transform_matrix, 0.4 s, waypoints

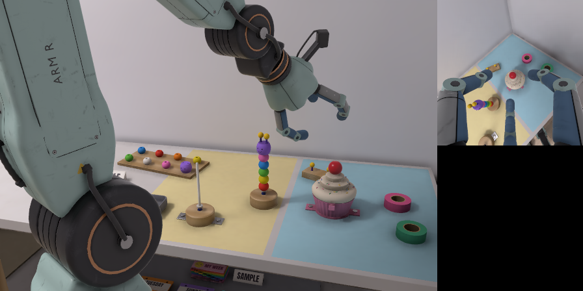R 390 -122 229, 71 -24 -66, -67 -51 -53, 70, tips 0 -43 147, 37 21 146, -37 21 147. Base. Camera -338 -360 475, 79 49 -37, 51 -86 -4
matrix: 0.210 -0.675 0.707 0.390 -0.826 -0.510 -0.241 -0.122 0.523 -0.534 -0.664 0.229; gripper: 0.070; thumb: 0.000 -0.043 0.147; index: 0.037 0.021 0.146; middle: -0.037 0.021 0.147
base: 0.000 0.000 0.000

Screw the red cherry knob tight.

done
